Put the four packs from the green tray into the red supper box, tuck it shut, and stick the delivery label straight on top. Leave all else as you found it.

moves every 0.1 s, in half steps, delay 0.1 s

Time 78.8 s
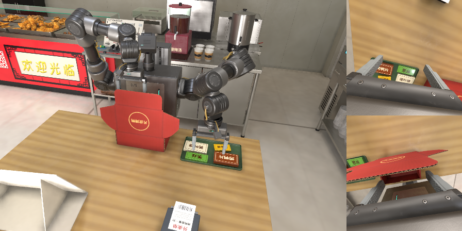C533 R458638507500600500401500517110e398566541 L543664442500600500401500517110e575590496

hold
R500496500 L500496500
R500488500e500488500 L500488500e500488500
R500476500e500476500 L500476500e500476500
R500464500e500462498 L500462500e502462500
R500452502e500454500 L500452502e500454500
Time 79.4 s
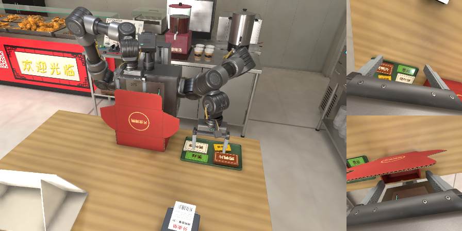C533 R458636507500600500401500517110e398564541 L543662442500600500401500517110e574588496

R500442500e501448506 L500442500e496446503
R500442500e501448506 L498442500e496448503
R498444500e503450506 L498444500e496450501
R498452502e500452500 L500452500e500454500
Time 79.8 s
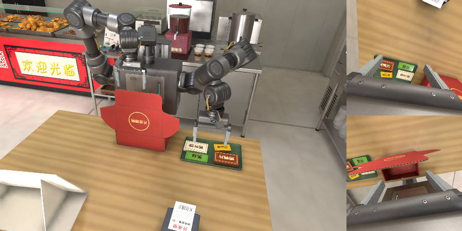C533 R458625507500600500401500517110e399554542 L543652442500600500401500517110e574579496

R500454500e500452500 L502454500e500452500
R500454500e500452498 L500454500e502452500
R500452500e500452500 L500452502e500452500
R500450502e500452500 L500452502e500452500
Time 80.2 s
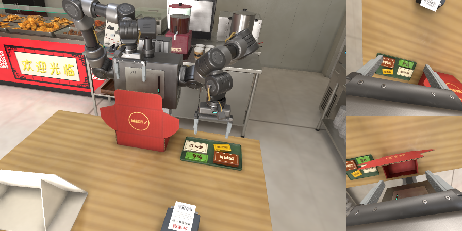C533 R458616507500600500401500517110e399545542 L543643442500600500401500517110e574570496

R500452500e500452500 L500452500e500452500
R500452500e500452500 L500450500e500452500
R500454500e500452500 L500452500e500452500
R500454500e500454498 L500454500e500454500
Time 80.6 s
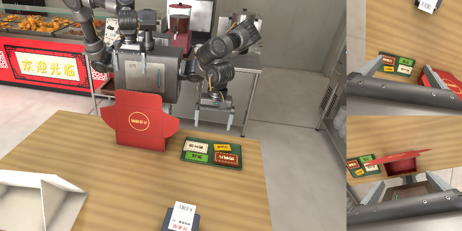C533 R458607507500600500401500517110e399536542 L543633442500600500401500517110e574560496

R500454500e500454500 L500454500e500454500
R500456500e500454500 L498456500e500456500
R498454500e500454500 L498454500e500454500
R498454500e498454498 L500454500e500454500
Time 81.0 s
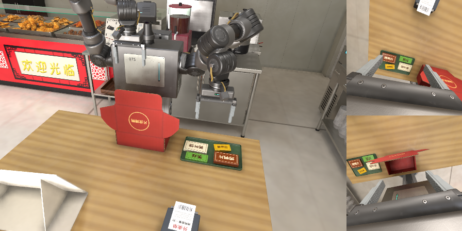C533 R458598507500600500401500517110e399527542 L543625442500600500401500517110e574552497

R500460500e497456494 L500460500e504456497
R500470500e496462490 L500470500e506464497
Re497476492 Le504478497
R500494500 L500494500
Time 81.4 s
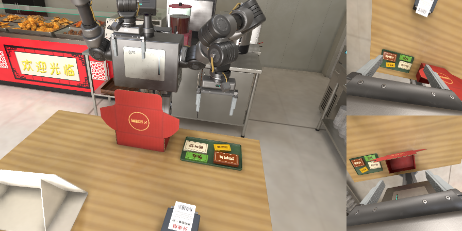C533 R458591507500600500401500517110e399519541 L543617442500600500401500517110e574544496

hold
hold
hold
hold
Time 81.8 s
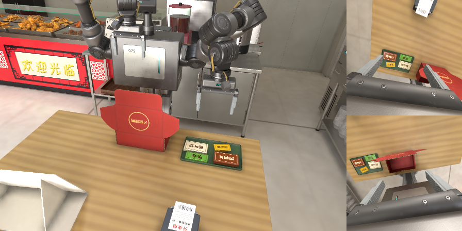C533 R458590507500600500401500517110e398518541 L543617442500600500401500517110e575542496

B498500499
B489500497
B475500492
B459500487
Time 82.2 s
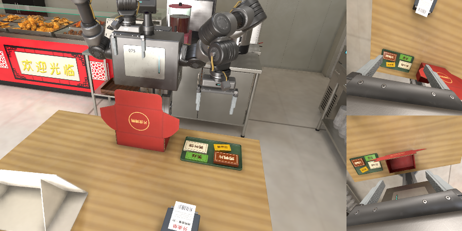C533 R458590507500600500401500517110e398518543 L543617442500600500401500517110e574542497

B447501483
B441501482
B442501482
B446501484
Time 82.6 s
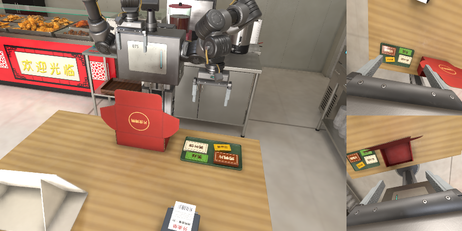C533 R459590529500600500402500521110e401518566 L540616460500600500402500521110e574542512

B457501487
B471500492
B487500497
hold
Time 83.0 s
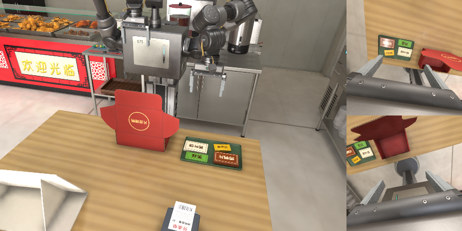C533 R460590548500600499403500525110e403518587 L539616476500600500403500525110e575542527

hold
hold
hold
hold
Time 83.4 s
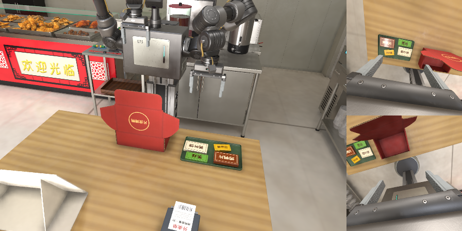C533 R460590547500600500403500525110e403518587 L539617475500600500403500525110e575542527

hold
hold
hold
hold
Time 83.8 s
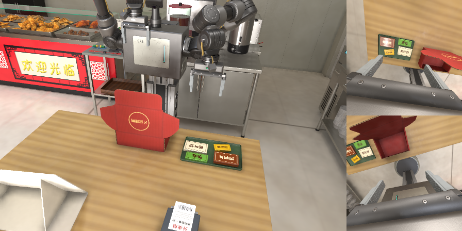C533 R460590548500600500403500525110e403518587 L539616476500600500403500525110e575542527

hold
hold
L509520503500512500500
L520544501500526500493
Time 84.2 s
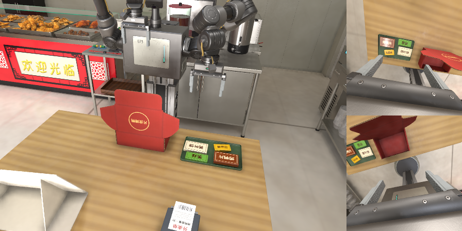C533 R460590548500600500403500525110e403518587 L539616476500600500403500525110e575542527

L536578500500542500500
L549598500500554500487
L553612501500562500500e558566482
L555616501500566500495e558574482
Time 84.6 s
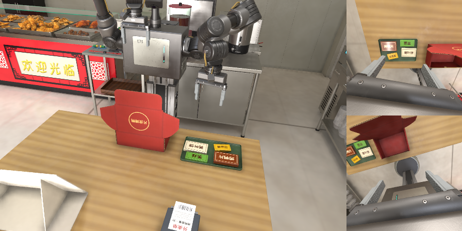C533 R460590548500600500403500525110e403518587 L545629476500600500412500548097e582549525

L555618501500568500500e560584482
L555618501500568500495e558590484
L555616503500568500500e557594489
L557618503498568500500e552594493
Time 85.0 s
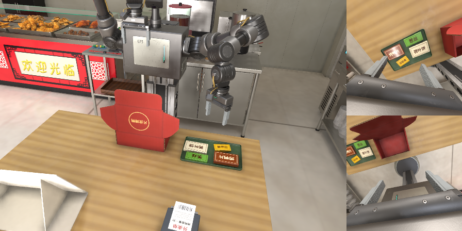C533 R460590548500600500403500525110e403518587 L555651476500600500441500581087e592564522

L557618503498568500500e546590498
L555618501500566500500e540592499
L553614501500566500500e535594500
L551610502500564500500e531586505
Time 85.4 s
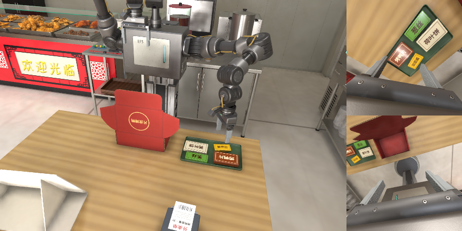C533 R460590548500600500403500525110e403518587 L566674476500600500481500598087e601581520

L543590501498552500500e521562507
L533566501498538500500e515546506
L518536501498522500500
hold
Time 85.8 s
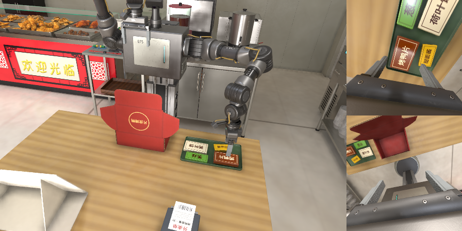C533 R460590548500600500403500525110e403518587 L574692476500600500517500599087e605595521

hold
hold
hold
hold
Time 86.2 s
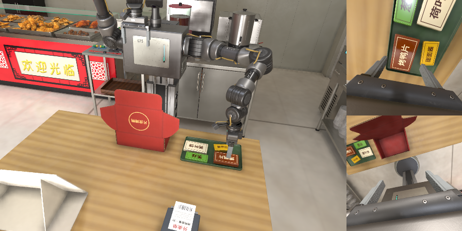C533 R460590548500600500403500525110e403517587 L575693477500600500521500598087e606596521

L496518499e495516495
L493538497e492532491
L491552497
L493548497
L496540499
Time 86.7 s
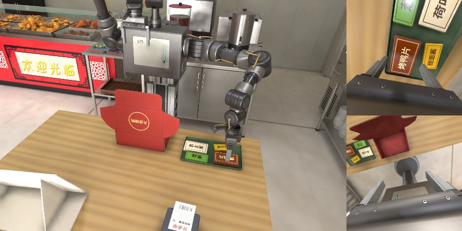C533 R460590548500600500403500525110e403518587 L574699476500600500520500598087e605601520

L498528500
L500518500
hold
L500504500
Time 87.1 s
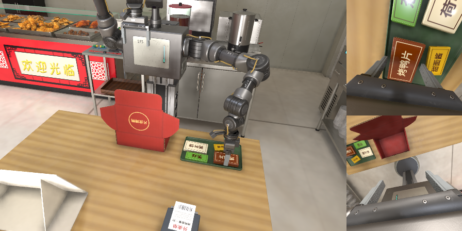C533 R460590548500600500403500525110e403518587 L574705476500600500520500598087e604604519

hold
L500500500500502500475
hold
hold
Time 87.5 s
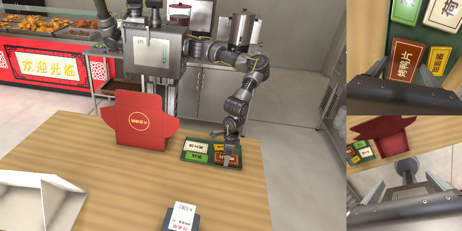C533 R460590548500600500403500525110e404518587 L574706476500600500521500598087e604604519

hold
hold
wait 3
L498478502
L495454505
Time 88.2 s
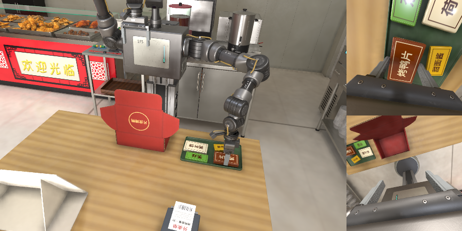C533 R460590548500600500403500525110e404518587 L574706476500600500521500598074e604604519

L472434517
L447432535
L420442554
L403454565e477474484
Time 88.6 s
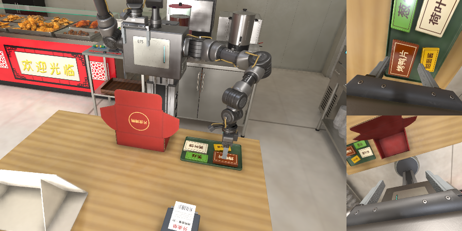C533 R460590548500600500403500525110e404518587 L569696479500600499521501598075e605600520

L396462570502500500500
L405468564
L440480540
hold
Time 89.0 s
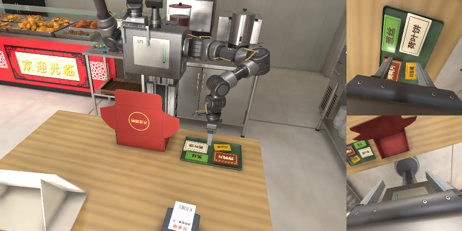C533 R460590548500600500403500525110e404518587 L551688491500600499521501598062e601595517

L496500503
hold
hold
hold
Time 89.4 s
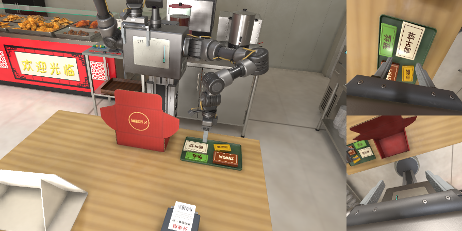C533 R460590548500600500403500525110e403518587 L548687493500600500521500598062e599595516

L514502489500500500505
L533508478500500500516
L560516460
L577522449500500500505
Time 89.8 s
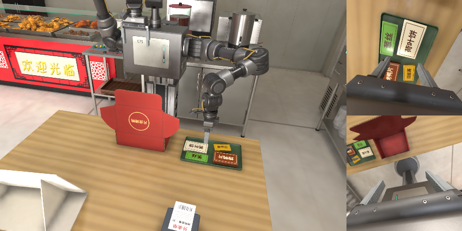C533 R460590548500600500403500525110e403518587 L551687491500600500521500598078e601595517

L587524439
L586522441
L571518450
L555514465e505502503
